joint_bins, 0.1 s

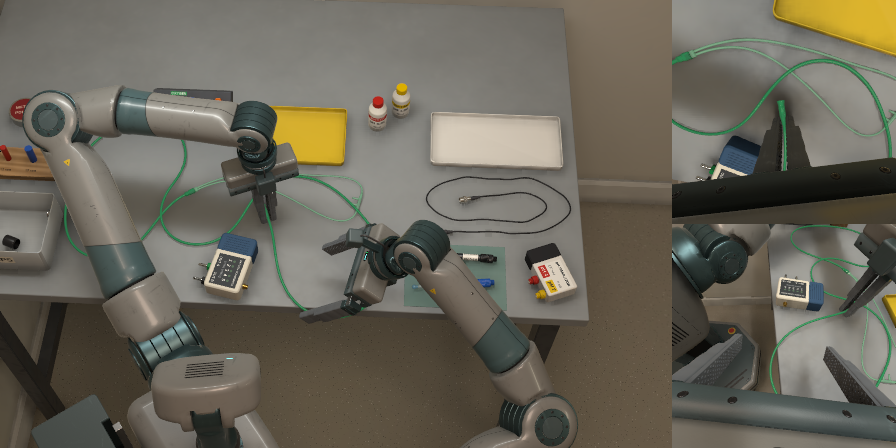R joints 93 2 -56 102 -62 85 -22, 352 188 96, -43 50 -76, 76 65 0, 128. L joints -1 116 23 127 126 -89 -60, 367 399 27, -1 -5 -100, 97 -23 0, 7. Torso joints 353. Camera -59 -518 1634, 28 44 -85, 83 -55 -1

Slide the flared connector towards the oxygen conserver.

128 128 128 128 128 128 128 255 125 137 130 135 122 133 135 10 128
